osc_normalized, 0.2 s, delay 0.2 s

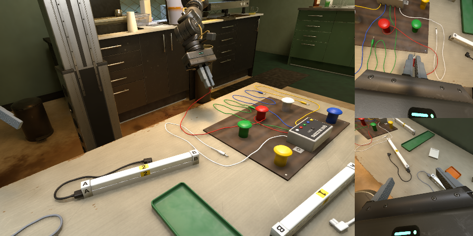R 423 -355 187, 71 47 -52, 68 -66 33, 110. L 480 238 132, 63 -10 -77, -15 -99 1, 7. Base. Camera 956 -296 407, -67 54 -50, 65 76 -4

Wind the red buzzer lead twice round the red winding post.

[0.000, 0.000, 0.000, 0.000, 0.000, 0.000, -1.00, 0.111, 0.274, -0.077, 0.009, -0.003, 0.093, 1.00, 0.000, 0.000, 0.000]
